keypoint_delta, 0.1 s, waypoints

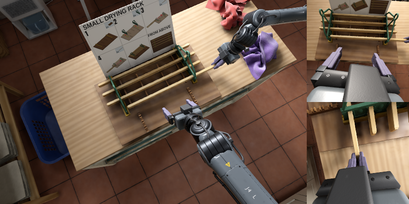R 319 949 464, -39 90 -19, -45 0 89, 11. L 95 790 200, -30 76 58, 93 9 36, 94. Base. Camera 1880, 0 96 27, 100 0 0

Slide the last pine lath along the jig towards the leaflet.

R485498492495501511505501491 L499499500502501500501501502 B500500500
